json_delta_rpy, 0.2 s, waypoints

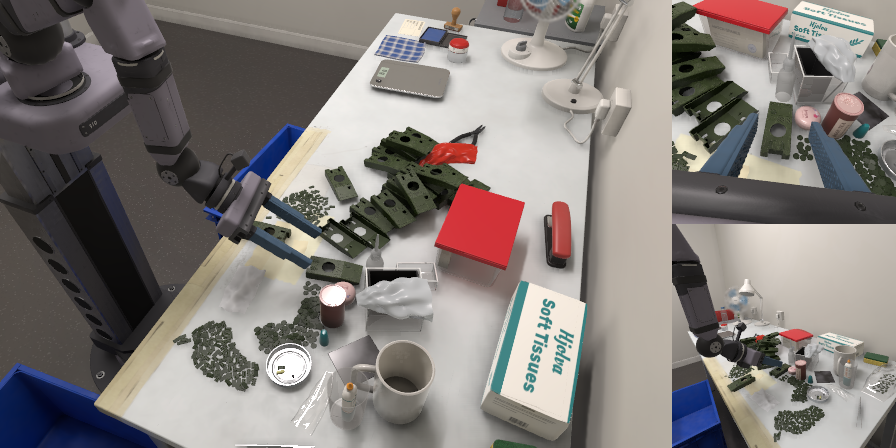R 589 -21 828, 81 14 -57, 18 -98 1, 66. Camera 854 -539 1503, -26 64 -73, 93 38 0

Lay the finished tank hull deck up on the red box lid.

{"arm": {"position": {"x": 5.9, "y": 3.7, "z": -25.0}, "rotation": {"roll": 0.1, "pitch": 0.0, "yaw": 0.5}, "grip": 0.49}}
